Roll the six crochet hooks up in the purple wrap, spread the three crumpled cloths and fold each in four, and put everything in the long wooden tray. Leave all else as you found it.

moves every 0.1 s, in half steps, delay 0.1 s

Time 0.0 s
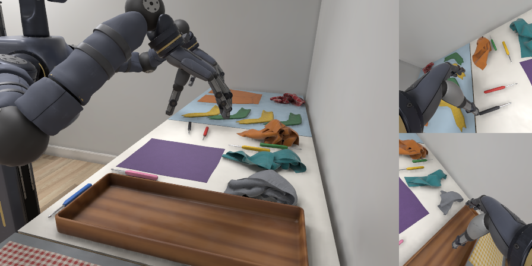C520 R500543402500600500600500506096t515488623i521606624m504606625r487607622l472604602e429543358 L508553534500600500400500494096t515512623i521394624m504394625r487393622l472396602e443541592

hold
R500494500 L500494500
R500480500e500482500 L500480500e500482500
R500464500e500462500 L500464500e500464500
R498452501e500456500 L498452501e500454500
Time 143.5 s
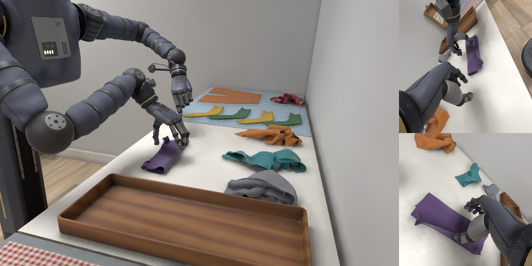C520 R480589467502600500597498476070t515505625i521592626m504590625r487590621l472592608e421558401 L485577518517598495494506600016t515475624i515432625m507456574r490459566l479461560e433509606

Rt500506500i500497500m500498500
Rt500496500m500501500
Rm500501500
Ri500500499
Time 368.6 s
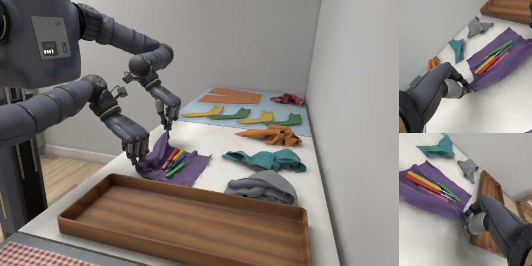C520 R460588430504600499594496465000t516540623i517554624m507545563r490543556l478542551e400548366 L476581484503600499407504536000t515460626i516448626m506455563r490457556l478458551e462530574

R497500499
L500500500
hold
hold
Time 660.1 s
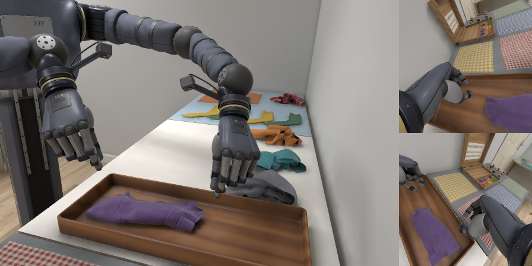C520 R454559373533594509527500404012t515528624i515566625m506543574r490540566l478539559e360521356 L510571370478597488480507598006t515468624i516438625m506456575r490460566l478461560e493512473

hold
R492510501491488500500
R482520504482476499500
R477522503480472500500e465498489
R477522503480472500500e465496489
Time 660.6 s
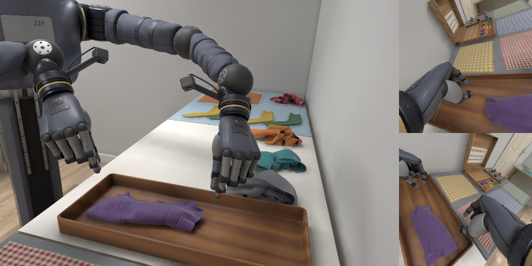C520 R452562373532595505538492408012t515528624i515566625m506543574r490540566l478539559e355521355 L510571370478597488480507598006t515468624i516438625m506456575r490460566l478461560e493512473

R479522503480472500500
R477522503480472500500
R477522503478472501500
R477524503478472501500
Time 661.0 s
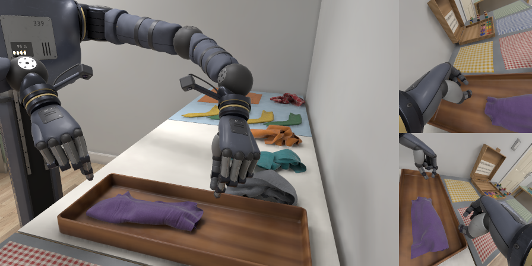C520 R447568373531595496558477422012t515528624i515566625m506543574r490540566l478539559e347521353 L510571370478597488480507598006t515468624i516438625m506456575r490460566l478461560e493512473

R477522503480472500500
R477522503480472500500e463498496
R477524503479474498500e463498496
R477524503479474498500
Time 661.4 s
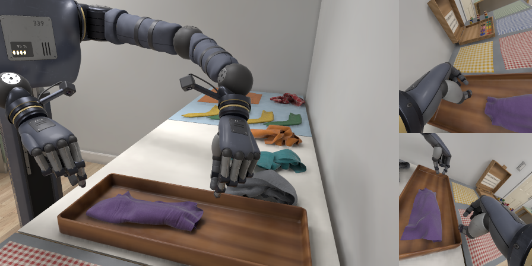C520 R443572374533594489572467438012t515528624i515566625m506543574r490540566l478539559e339521352 L510571370478597488480507598006t515468624i516438625m506456575r490460566l478461560e493511473

R477524503480472500500
R480520500483474501500
R487512501489484500500
hold
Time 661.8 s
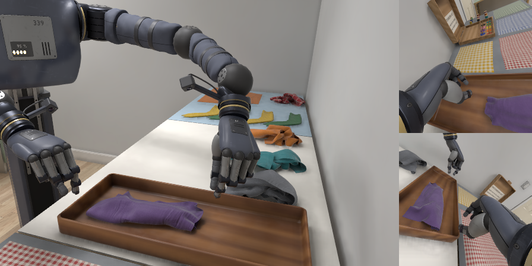C520 R438577374536591482582459459012t515528624i515566625m506543574r490540566l478539559e333522352 L510571369478597488480507598006t515468624i516438625m506456575r490460566l478461560e493512473

hold
hold
R519492503503498507500t500496500i500503500
R538484507506494515500t500495500i500505500
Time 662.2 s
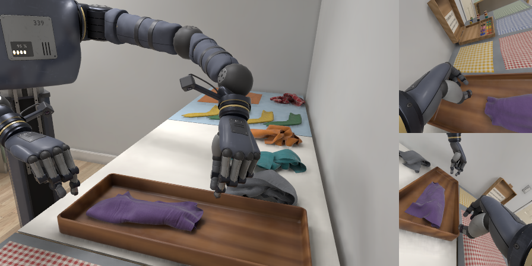C520 R439577374534592483583462459013t515527624i515566625m506543574r490540566l478539559e335521352 L510571370478597488480507598006t515468624i516438625m506456575r490460566l478461560e493512473

R547482512507492516500t500494500i500506500
R545486513507494516500e560462498
R545490513507494516500t500495500i500505500
R545492513507494516500
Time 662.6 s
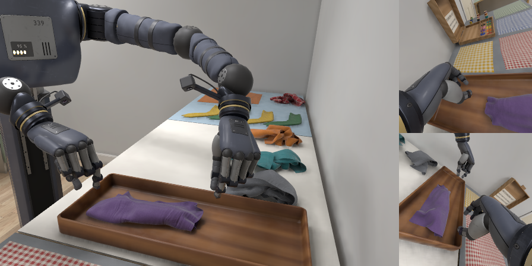C520 R449574377523597490589475462022t515521624i515573625m506543574r490540566l478539559e348513352 L510571370478597488480507598006t515468624i516438625m506456575r490460566l478461560e493512473

R545496513507492516500t501494500i500506500
R546498515507492516500i500504500
R549502518506494515500t500495500i500505500
R552508519505494515500t500496500e569484522
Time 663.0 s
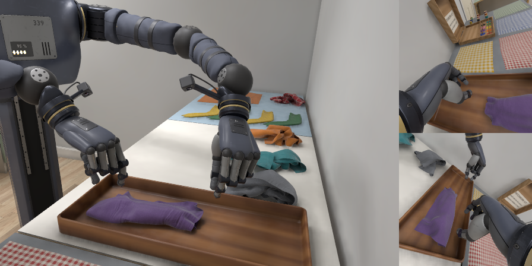C520 R460574381510599496594489466031t515515624i515579625m506543574r490540566l478539559e361509354 L510571370478597488480507598006t515468624i516438625m506456575r490460566l478461560e493512473

R555514520505494515500t500496500i500504500e571490528
R555520520504494514500t500497500e566498530
R544522516506494513500t500496500i500504500e556500528
R531522511505494511500
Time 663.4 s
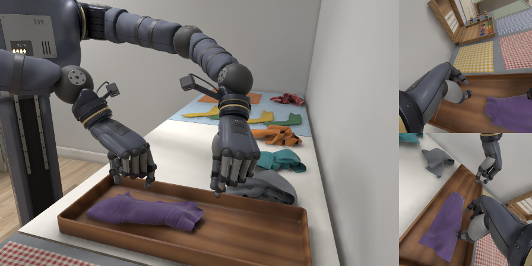C520 R470578385500600500595500470037t515511624i515582625m506543574r490540566l478539559e375507360 L510571370478597488480507598006t515468624i516438625m506456575r490460566l478461560e493512473

R518518505503496507500
R507516501
R504516498
R503516501
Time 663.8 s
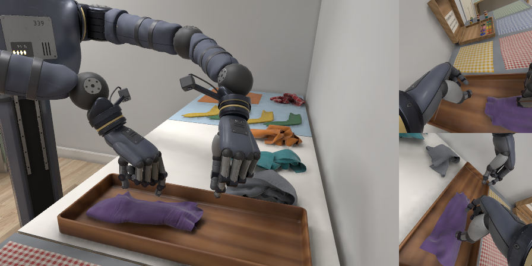C520 R472582386496600501596504472040t515509624i515584625m506543574r490540566l478539559e378509363 L510571370478597488480507598006t515468624i516438625m506456575r490460566l478461560e493512473

R503516501
R503516501
R501514502
R500512500
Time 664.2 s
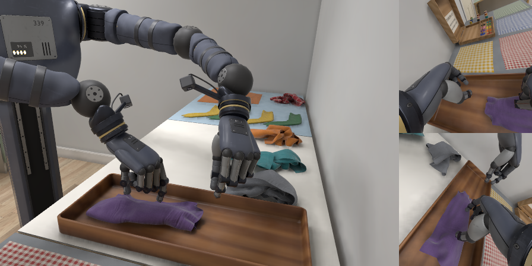C520 R473586386497600501596504472040t515509624i515584625m506543574r490540566l478539559e379512364 L510571370478597488480507598006t515468624i516438625m506456575r490460566l478461560e493512473

R499508498
hold
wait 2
R500502500
hold
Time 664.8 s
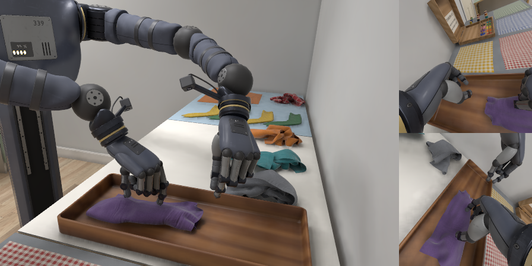C520 R473587386497600501596504472040t515509624i515584625m506543574r490540566l478539559e379512364 L510571370478597488480507598006t515468624i516438625m506456575r490460566l478461560e493512473

R501504502
R500504500
hold
hold
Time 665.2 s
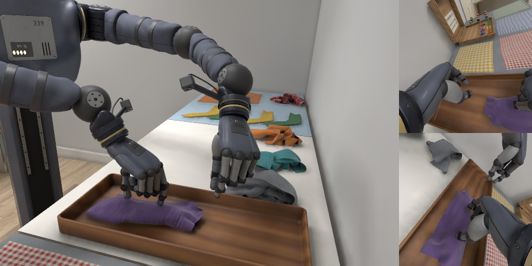C520 R473587386497600501596504472040t515509624i515584625m506543574r490540566l478539559e379513364 L510571370478597488480507598006t515468624i516438625m506456575r490460566l478461560e493512473

hold
R498500496
R497500493
R496500491
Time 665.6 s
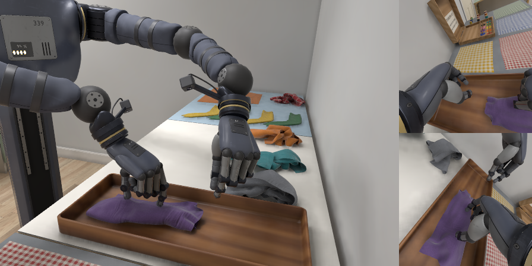C520 R473587385497600501596504472040t515509624i515584625m506543574r490540566l478539559e379513364 L510571370478597488480507598006t515468624i516438625m506456575r490460566l478461560e493512473

R496500491
R498500490
R498500490
hold
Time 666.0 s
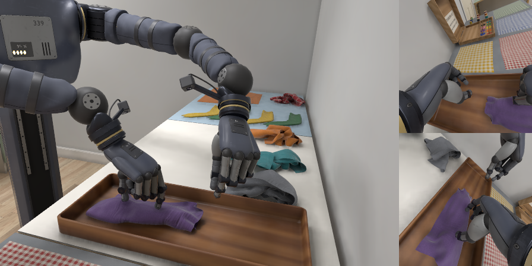C520 R472587383497600501596504472040t515509624i515584625m506543574r490540566l478539559e378513363 L510571370478597488480507598006t515468624i516438625m506456575r490460566l478461560e493512473

hold
hold
R501500508497500499500
R503498516498500496500
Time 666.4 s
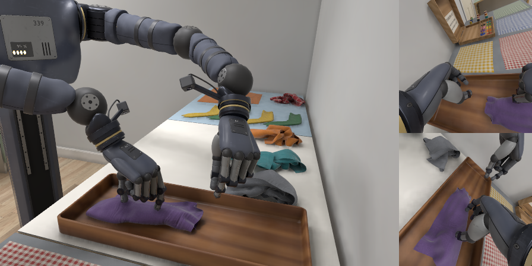C520 R472587382497600501596503472040t515509624i515584625m506543574r490540566l478539559e378513363 L510571370478597488480507598006t515468624i516438625m506456575r490460566l478461560e493512473

R505498522498500496500
R506500519
R504502514499500498500e506498504
R500504504e503496501
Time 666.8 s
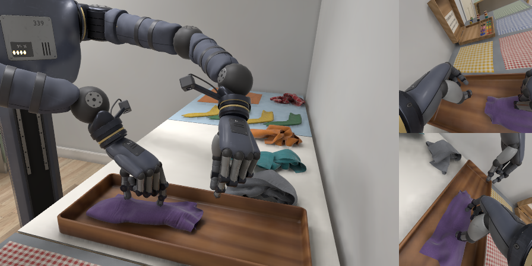C520 R473587387499600500596501472040t515509624i515584625m506543574r490540566l478539559e379513364 L510571370478597488480507598006t515468624i516438625m506456575r490460566l478461560e493512473

R499504498
R499504498
R500504500
R500504500
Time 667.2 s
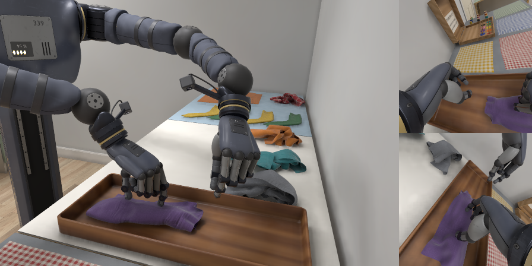C520 R473588387499600500596501472040t515509624i515584625m506543574r490540566l478539559e379514364 L510571370478597488480507598006t515468624i516438625m506456575r490460566l478461560e493512473

hold
hold
hold
R498500496
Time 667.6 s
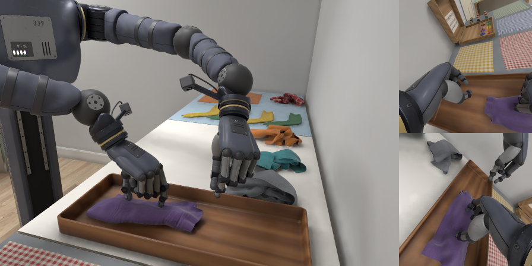C520 R473589387499600500596501472040t515509624i515584625m506543574r490540566l478539559e379514364 L510571370478597488480507598006t515468624i516438625m506456575r490460566l478461560e493512473

R496500491
R495500489
R497500488
R497500488
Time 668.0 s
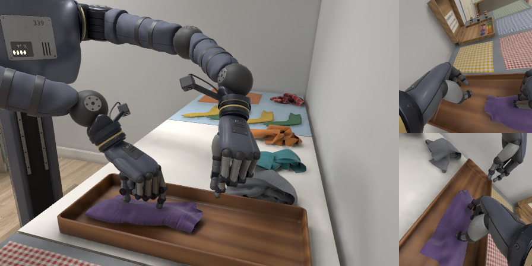C520 R472589384499600500596501472040t515509624i515584625m506543574r490540566l478539559e378514363 L510571370478597488480507598006t515468624i516438625m506456575r490460566l478461560e493512473

R497500488
R497500488
R495500489
hold
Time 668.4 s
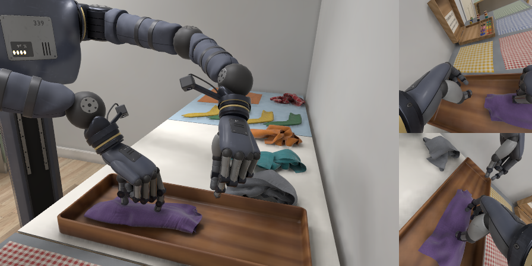C520 R472589382499600500596501472040t515509624i515584625m506543574r490540566l478539559e377514362 L510571370478597488480507598006t515468624i516438625m506456575r490460566l478461560e493512473

R499500498
hold
hold
hold
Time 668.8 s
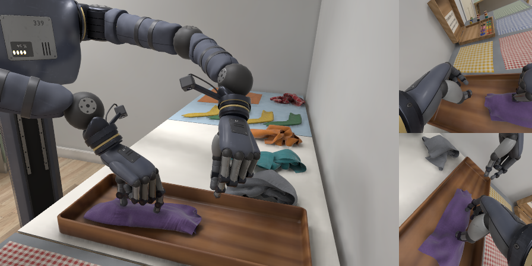C520 R472589382499600500596501472040t515509624i515584625m506543574r490540566l478539559e377514362 L510571370478597488480507598006t515468624i516438625m506456575r490460566l478461560e493512473

hold
hold
hold
hold
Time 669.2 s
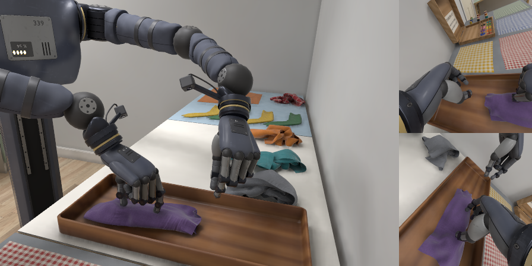C520 R472589382499600500596501472040t515509624i515584625m506543574r490540566l478539559e377514362 L510571370478597488480507598006t515468624i516438625m506456575r490460566l478461560e493512473

hold
hold
hold
R499500498500496500500
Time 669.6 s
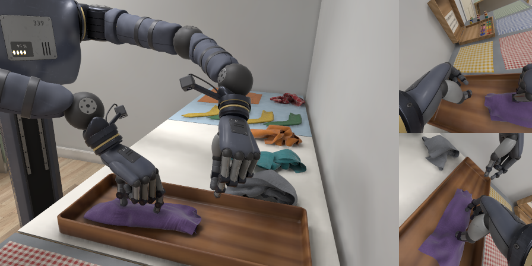C520 R472589382499600500596501472040t515509624i515584625m506543574r490540566l478539559e377514362 L510571370478597488480507598006t515468624i516438625m506456575r490460566l478461560e493512473

R498500495500490500500
R499500492500488500500
R499500492499488498500
R497500493499488498500
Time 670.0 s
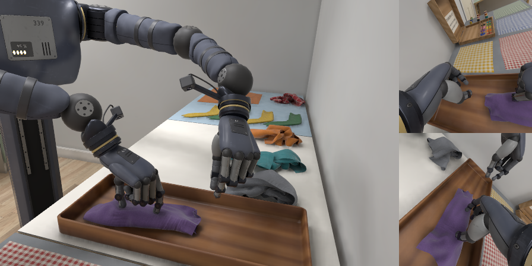C520 R471589380500600500598500481040t515509624i515584625m506543574r490540566l478539559e375513362 L510571370478597488480507598006t515468624i516438625m506456575r490460566l478461560e493512473

R498500495502488499500
R499498494500488500500
R499500492500488500500
R497500493500488500500
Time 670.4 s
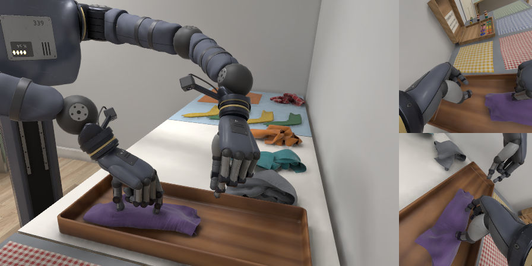C520 R471589379500600500599500489040t515509624i515584625m506543574r490540566l478539559e374513361 L510571370478597488480507598006t515468624i516438625m506456575r490460566l478461560e493512473

R498500495500490500500
R498500496499494498500
hold
hold
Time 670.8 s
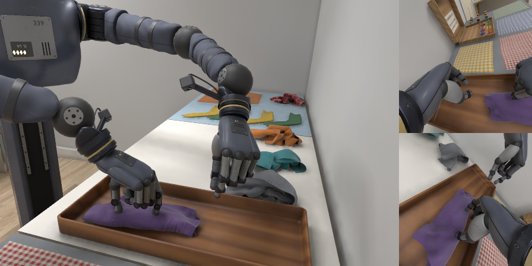C520 R471589378501600499600499494040t515509624i515584625m506543574r490540566l478539559e373512360 L510571370478597488480507598006t515468624i516438625m506456575r490460566l478461560e493512473

hold
hold
hold
R499500503501500502500
hold
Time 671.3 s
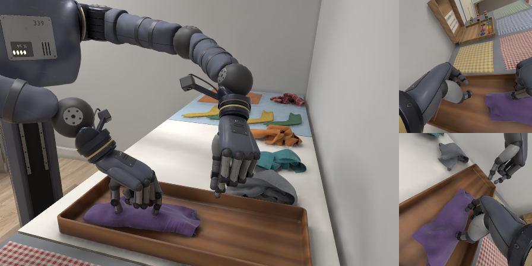C520 R471589378500600500600500494040t515509624i515584625m506543574r490540566l478539559e374512360 L510571370478597488480507598006t515468624i516438625m506456575r490460566l478461560e493512473

hold
hold
hold
R498492501e499488498
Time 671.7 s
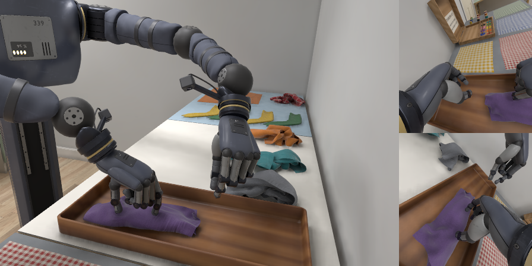C520 R471589378500600500600500494040t515509624i515584625m506543574r490540566l478539559e374512360 L510571370478597488480507598006t515468624i516438625m506456575r490460566l478461560e493512473

R498484501
R500478500
R500476500
R500476500
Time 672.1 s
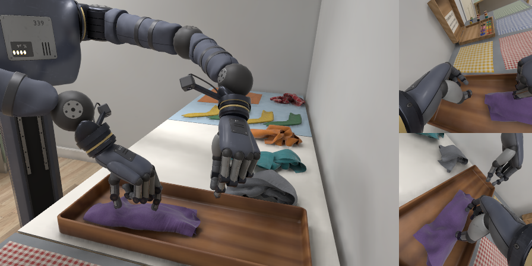C520 R470585378500600500600500494040t515509624i515584625m506543574r490540566l478539559e373509360 L510571370478597488480507598006t515468624i516438625m506456575r490460566l478461560e493512473

R497476499t500502500i500498500
R489472496499508494500
R478470490498516490500
R462468482499520487500t500506500i500494500m500500499r500500499
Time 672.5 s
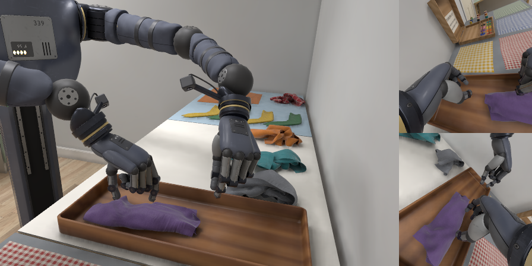C520 R467578377505600499599495486037t515511624i515583625m506543574r490540566l478539559e369507357 L510571370477597488480507598006t515468624i516438625m506456575r490460566l478461560e493512473

R447466473499520487500t500503500i500497500m500501500r500501500
R433466466497520488500t500503500i500496500m500500499r500501500e423490473
R431466467498518490500t501509499i501491499m500500498r500500498l501500499
R456478480499510494500t500499500i500500501m500500501r500499500l500500501
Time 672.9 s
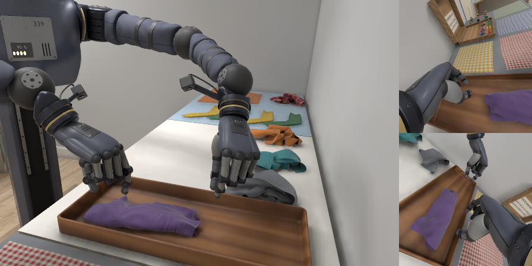C520 R455572370513599496595487473029t515516624i515577625m506544573r490541566l479539559e352505352 L510571370477597488480507598006t515468624i516438625m506456575r490460566l478461560e493512473

Rt500498500m500500501
Rr500500501l500500501
hold
R500500500i500501499
